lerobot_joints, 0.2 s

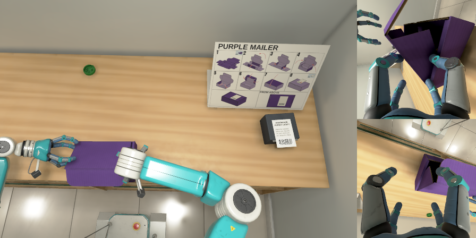R joints 58 45 -58 115 66 -90 13, 418 -148 1002, 15 10 -98, 46 88 16, 103, tips 0 -58 123, 58 0 123, 0 58 123, -57 0 124. L joints 24 12 -5 79 77 -85 -26, 468 103 929, 2 -90 -44, -77 27 -58, 71, tips 0 42 123, 42 0 123, 0 -43 123, -38 0 123. Torso joints 551. Base. Camera 279 -289 1845, 34 0 -94, 2 -100 1
{"right_j1.pos": 57.9, "right_j2.pos": 45.0, "right_j3.pos": -57.8, "right_j4.pos": 115.2, "right_j5.pos": 66.3, "right_j6.pos": -90.4, "right_j7.pos": 13.4, "right_grip.pos": 82, "right_thumb_x.pos": 0.0, "right_thumb_y.pos": -58.1, "right_thumb_z.pos": 123.3, "right_index_x.pos": 58.0, "right_index_y.pos": 0.0, "right_index_z.pos": 123.5, "right_middle_x.pos": 0.0, "right_middle_y.pos": 58.3, "right_middle_z.pos": 123.4, "right_ring_x.pos": -57.4, "right_ring_y.pos": 0.0, "right_ring_z.pos": 123.7, "left_j1.pos": 23.6, "left_j2.pos": 12.3, "left_j3.pos": -5.1, "left_j4.pos": 78.8, "left_j5.pos": 76.9, "left_j6.pos": -85.0, "left_j7.pos": -26.1, "left_grip.pos": 56, "left_thumb_x.pos": 0.0, "left_thumb_y.pos": 42.0, "left_thumb_z.pos": 123.2, "left_index_x.pos": 42.0, "left_index_y.pos": 0.0, "left_index_z.pos": 122.9, "left_middle_x.pos": 0.0, "left_middle_y.pos": -42.5, "left_middle_z.pos": 123.3, "left_ring_x.pos": -37.6, "left_ring_y.pos": 0.0, "left_ring_z.pos": 122.5, "t1.pos": 551.3, "forward.pos": 0.0, "left.pos": 0.0, "turn_left.pos": 0.0}

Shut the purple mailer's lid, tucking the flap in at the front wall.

{"right_j1.pos": 63.7, "right_j2.pos": 33.4, "right_j3.pos": -61.3, "right_j4.pos": 114.2, "right_j5.pos": 62.9, "right_j6.pos": -100.0, "right_j7.pos": 44.0, "right_grip.pos": 82, "right_thumb_x.pos": 0.0, "right_thumb_y.pos": -57.8, "right_thumb_z.pos": 123.2, "right_index_x.pos": 57.8, "right_index_y.pos": 0.0, "right_index_z.pos": 123.4, "right_middle_x.pos": 0.0, "right_middle_y.pos": 59.1, "right_middle_z.pos": 123.7, "right_ring_x.pos": -57.8, "right_ring_y.pos": 0.0, "right_ring_z.pos": 123.6, "left_j1.pos": 23.6, "left_j2.pos": 12.1, "left_j3.pos": -5.3, "left_j4.pos": 77.2, "left_j5.pos": 76.9, "left_j6.pos": -85.2, "left_j7.pos": -26.7, "left_grip.pos": 56, "left_thumb_x.pos": 0.0, "left_thumb_y.pos": 42.3, "left_thumb_z.pos": 123.2, "left_index_x.pos": 43.3, "left_index_y.pos": 0.0, "left_index_z.pos": 123.0, "left_middle_x.pos": 0.0, "left_middle_y.pos": -42.2, "left_middle_z.pos": 123.3, "left_ring_x.pos": -68.1, "left_ring_y.pos": 0.0, "left_ring_z.pos": 120.5, "t1.pos": 550.8, "forward.pos": 0.2, "left.pos": 0.0, "turn_left.pos": 0.0}
